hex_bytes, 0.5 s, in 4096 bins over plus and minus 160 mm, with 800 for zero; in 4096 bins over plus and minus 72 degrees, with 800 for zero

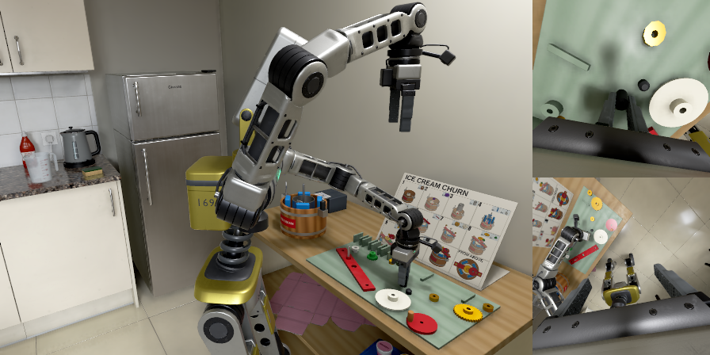R 291 137 825, 0 100 0, -13 0 -99, 110. L 424 680 1040, 0 100 0, -65 0 -76, 19. Base. Camera 712, -1 30 95, 100 2 0

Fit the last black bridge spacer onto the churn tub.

80080080080080080000077A7D9682800800800FFF800800800
